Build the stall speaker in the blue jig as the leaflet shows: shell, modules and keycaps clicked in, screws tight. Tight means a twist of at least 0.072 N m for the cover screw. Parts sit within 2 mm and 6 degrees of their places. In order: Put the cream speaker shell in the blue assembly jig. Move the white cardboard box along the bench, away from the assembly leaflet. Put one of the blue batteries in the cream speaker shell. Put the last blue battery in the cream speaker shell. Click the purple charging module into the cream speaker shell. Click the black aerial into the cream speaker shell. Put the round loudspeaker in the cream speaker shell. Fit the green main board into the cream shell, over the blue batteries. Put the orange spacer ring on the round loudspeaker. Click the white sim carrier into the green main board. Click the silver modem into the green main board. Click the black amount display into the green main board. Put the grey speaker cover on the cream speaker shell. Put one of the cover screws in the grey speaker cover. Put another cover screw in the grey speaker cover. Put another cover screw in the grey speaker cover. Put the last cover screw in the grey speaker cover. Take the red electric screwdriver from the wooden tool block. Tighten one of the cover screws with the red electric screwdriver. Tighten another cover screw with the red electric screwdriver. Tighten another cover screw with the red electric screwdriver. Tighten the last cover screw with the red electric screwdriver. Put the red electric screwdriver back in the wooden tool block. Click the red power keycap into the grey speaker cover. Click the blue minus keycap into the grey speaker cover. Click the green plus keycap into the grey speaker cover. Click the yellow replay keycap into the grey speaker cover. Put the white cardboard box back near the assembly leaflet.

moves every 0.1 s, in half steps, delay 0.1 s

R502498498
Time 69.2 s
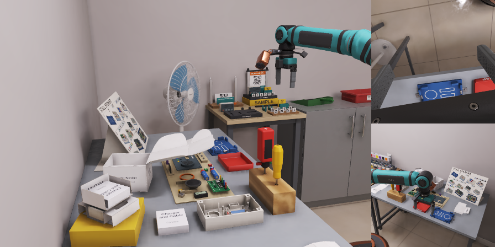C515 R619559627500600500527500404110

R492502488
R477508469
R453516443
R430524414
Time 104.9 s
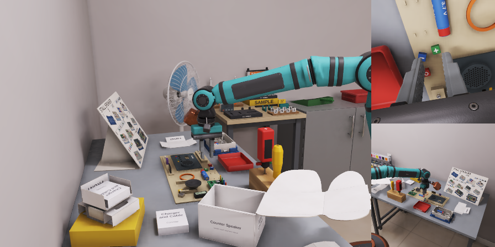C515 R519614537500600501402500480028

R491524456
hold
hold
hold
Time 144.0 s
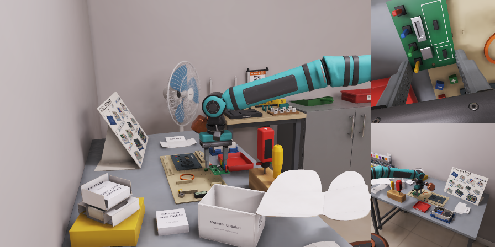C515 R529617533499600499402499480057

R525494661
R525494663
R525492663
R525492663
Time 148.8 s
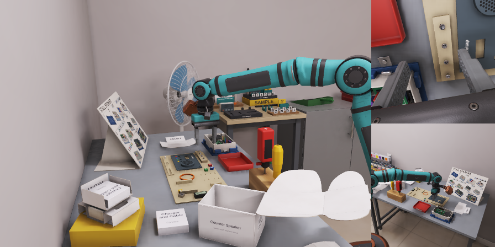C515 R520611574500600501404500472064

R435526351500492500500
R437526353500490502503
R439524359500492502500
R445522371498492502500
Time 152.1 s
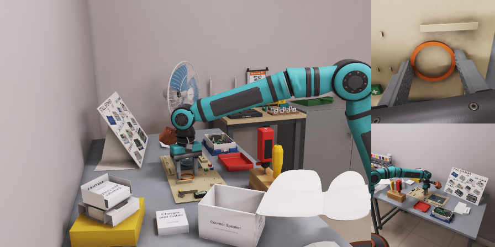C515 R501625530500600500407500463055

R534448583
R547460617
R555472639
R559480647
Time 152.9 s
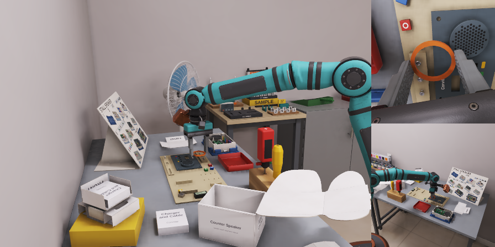C515 R515616570500600499407499463055

R563484653
R563484653
R563482653
R561482651
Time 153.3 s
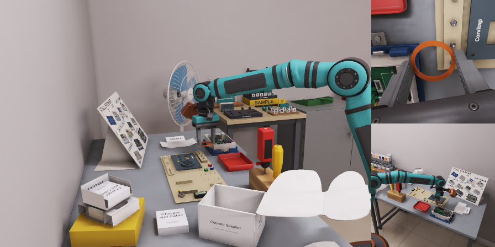C515 R525614594500600500407499463055

R561484651
R557484643
R553486633
R542500603
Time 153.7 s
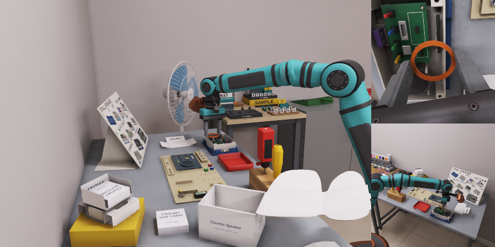C515 R533612617500600500407500463055

R530512571
R517514538
hold
hold
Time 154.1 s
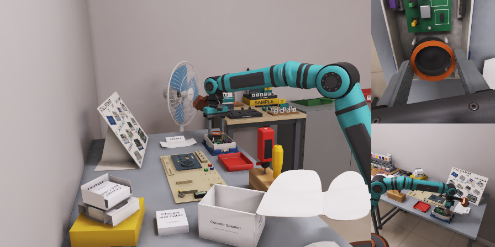C515 R537614626500600500407500463055

R504498500
hold
hold
R504508498
R504518498
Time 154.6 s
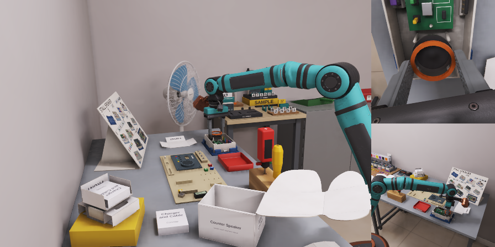C515 R537614627500600500407500463055

R504522498
R504520498
R502512498
hold
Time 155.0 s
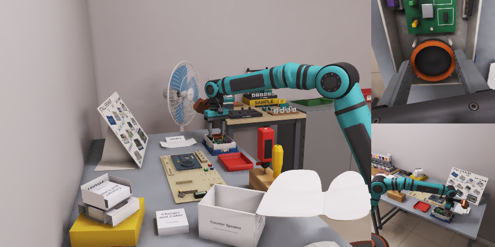C515 R537618627500600500407500463055

hold
hold
R502500498500500500510
R502500498500500500508
hold
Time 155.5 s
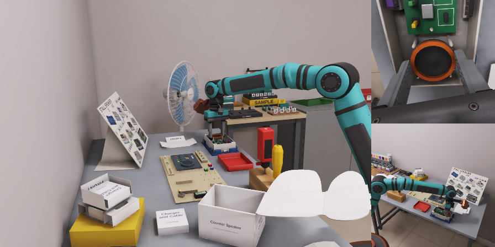C515 R537618627500600500407500463065

hold
hold
hold
R502474500
R498452496500496500500
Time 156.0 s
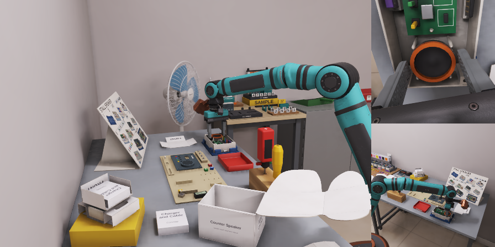C515 R537618626500600500407500463063

R472442477502480502500
R441448453502460502500
R410472428504440502500
R388492414504426504496
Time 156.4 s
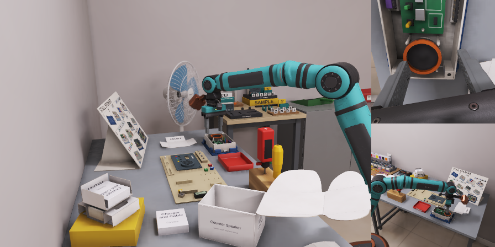C515 R532611623499600501412500452063

R376508405504418504500
R372512401504414506490
R370514399504412506500
R370516397502412508494
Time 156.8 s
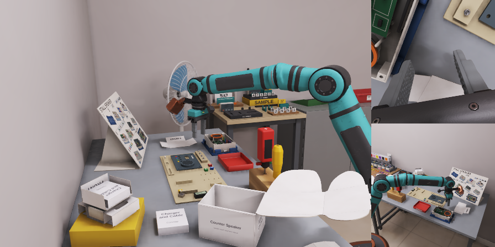C515 R510612606496600503447500415053

R368516397502412508500
R368516397502414508494
R374516401500416508500
R386512408500424506487
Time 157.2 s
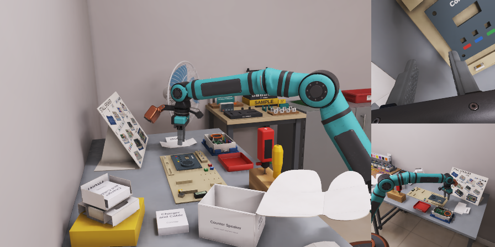C515 R489615590492600501491501400041

R408510424498436506500
R429508442498452504500
R457504465498470504500
hold
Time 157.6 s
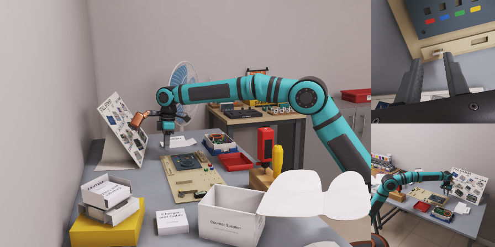C515 R476617580490599498522500402028

hold
R500496496
hold
hold
R502514500502502500500
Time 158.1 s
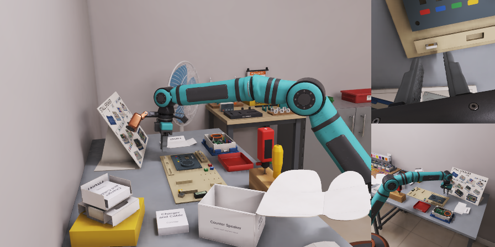C515 R475617579489599497524500403028

R502530500502504500500
R502542498
R502542498500504500500
R502530498
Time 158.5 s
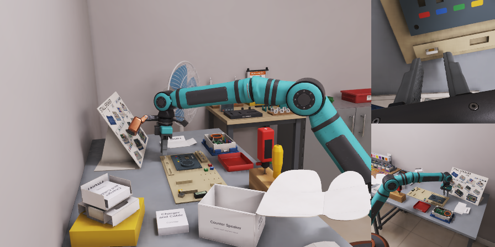C515 R475622579490599498522500403028

hold
hold
R502498498500500500472
hold
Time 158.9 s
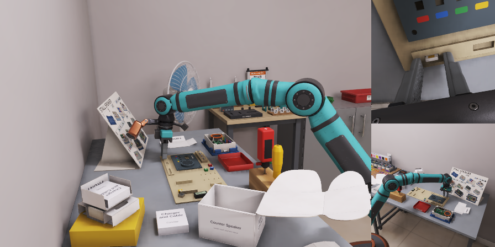C515 R475625579490599498521500402027

hold
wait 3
R502476500
R506452500
R524422509
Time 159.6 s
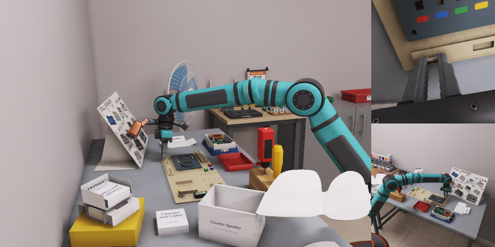C515 R475624579490599498521500402015

R550408517
R585424532
R615450542
R637476551
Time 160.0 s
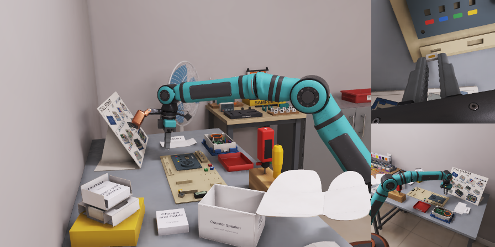C515 R483612582490599498521500402015

R647488553500502500500
R651496555
R651498555
R651498555
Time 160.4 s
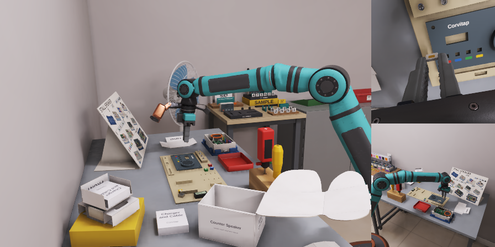C515 R503611590489599498521500402015

R651498555
R643498553
R631498549
R607498538
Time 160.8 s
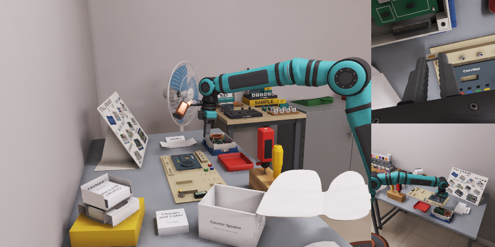C515 R526611599489599498521500402015

R581498528
R552496517
hold
hold
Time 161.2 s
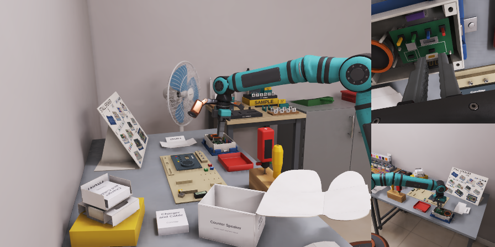C515 R540611605489599498521500402015

hold
hold
R504516498
R504536498
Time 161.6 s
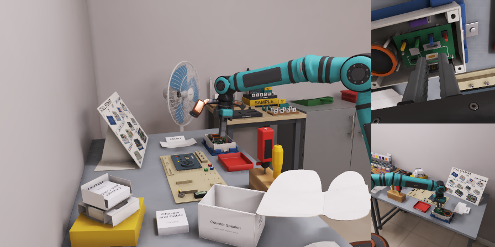C515 R541611605490599498521500402015

R502546498
R502540500
R502524498
hold
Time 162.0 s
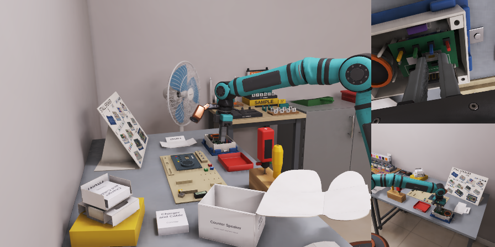C515 R541618605489599498521500402015

hold
hold
hold
R502498500500500500510
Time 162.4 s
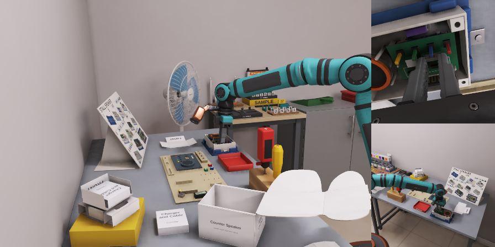C515 R541619605490599498521500402015

R502498500500500500503
R502498500
hold
hold
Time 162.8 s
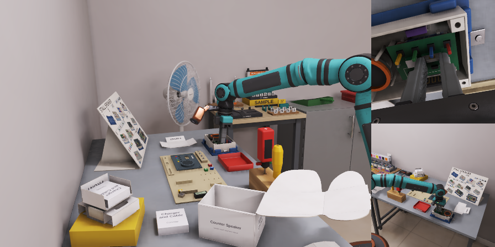C515 R541619605490599498521500402018

hold
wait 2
R502472498
R500450492500504500500
R487440462500522500500
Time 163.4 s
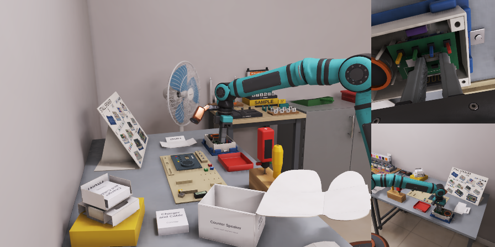C515 R541617605490599498521500402018

R472450425500544498500
R454470387500566496500
R445488363500580496500
R439502349500588496500
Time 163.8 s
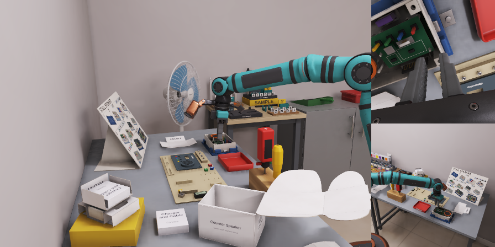C515 R535610591491600501491500400018

R439510343500592496503
R439510341500592498500
R439512341498592498500
R439512341498592498500
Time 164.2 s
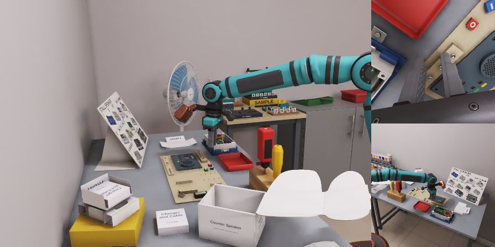C515 R525612566494600504444500417021

R439512341496592498500
R437512341496594498500
R437510339496594500503
R437510339496594500500
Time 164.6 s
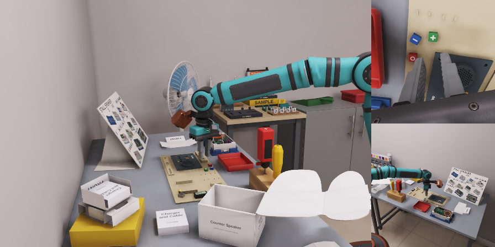C515 R515615541498600504411500455024

R437510339496592500500
R439512339494592500500
R437512341494592500500
R441512347494588500500
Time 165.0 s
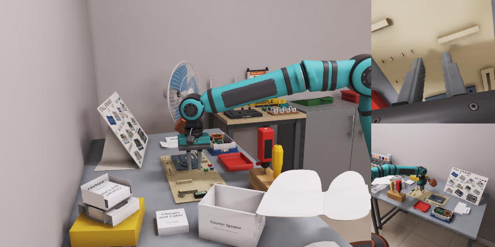C515 R505617516500600503400500504024

R445510357496582502504
R455508381496568502500
R464504409496552502500
R479502444496532500500
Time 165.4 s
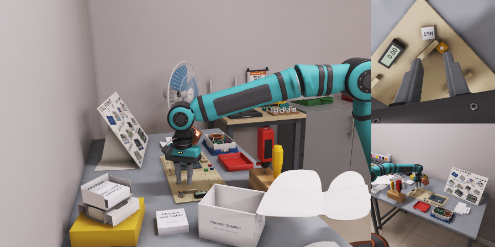C515 R498619496500600501409499542028

R491500472498516500500
hold
hold
hold
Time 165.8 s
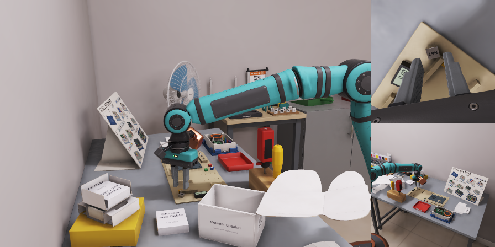C515 R496619492500600500413500549028

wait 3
R502514498
R502530498500498500500
R502544498
R502542498
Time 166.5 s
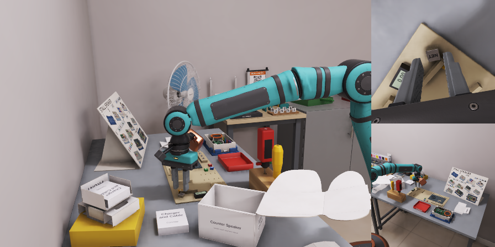C515 R496622492500600500412500548028

R504530498
hold
R502504500
R502500500500500500472
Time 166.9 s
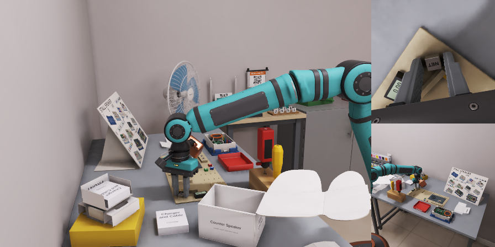C515 R496627492500600500412500548028

hold
hold
hold
hold
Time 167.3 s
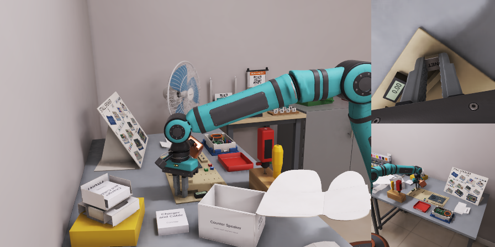C515 R496627492500600500412500548018

hold
hold
hold
R502472500
R506448506500496500500
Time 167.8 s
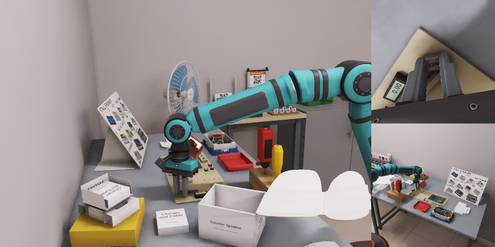C515 R496627492500600500412500548018

R517434540500478500500
R530440581500456502500
R543458623500434500500
R551476647500420500500
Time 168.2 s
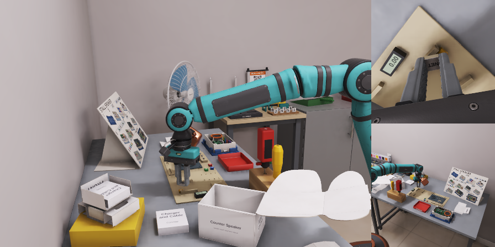C515 R499618502500600500405500531018

R557486661500412500500
R558490665500410500500
R560492665502410502500
R560494667502410502500
